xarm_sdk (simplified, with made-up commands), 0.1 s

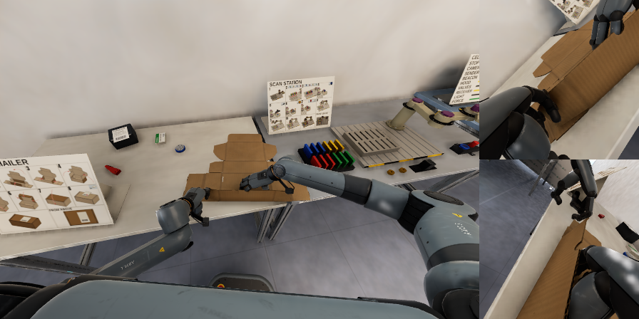R 484 -43 16, 2 5 -100, -6 100 5, 96, tips 17 -14 121, 29 106 123, 6 106 125, -18 107 121. L 398 175 41, 7 -1 -100, -99 8 -7, 28, tips 17 -16 108, 27 -77 110, 6 -44 75, -13 -40 67. Base. Head 4 50. Camera 123 4 666, 65 4 -76, 6 -100 0
right.set_servo_cartesian([483.6, -42.7, 16.0, 177.2, 1.1, -176.5])
right.set_gripper_position(850)
right.move_thumb(17.0, -14.0, 121.5)
right.move_index(29.1, 106.4, 123.1)
right.move_middle(5.6, 105.7, 125.2)
right.move_ring(-18.0, 106.8, 121.1)
left.set_servo_cartesian([397.9, 174.8, 41.0, -176.0, -0.3, -94.6])
left.set_gripper_position(248)
left.move_thumb(17.0, -15.7, 107.6)
left.move_index(26.7, -76.5, 109.7)
left.move_middle(5.6, -43.8, 75.2)
left.move_ring(-13.1, -40.2, 66.6)
base.move(0.0, 0.0, 0.0)
head.move(3.7, 49.7)

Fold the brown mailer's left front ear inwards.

right.set_servo_cartesian([481.4, -44.2, 0.1, 178.3, 0.0, -176.0])
right.set_gripper_position(813)
right.move_thumb(16.9, -11.2, 122.7)
right.move_index(29.1, 105.9, 123.5)
right.move_middle(5.6, 110.6, 124.4)
left.set_servo_cartesian([426.3, 170.7, 42.9, -176.2, -0.4, -94.6])
left.set_gripper_position(250)
left.move_thumb(17.0, -15.5, 107.6)
left.move_index(26.7, -76.7, 108.7)
left.move_middle(5.6, -43.9, 75.6)
left.move_ring(-13.3, -40.5, 66.5)
base.move(0.0, 0.0, 0.1)
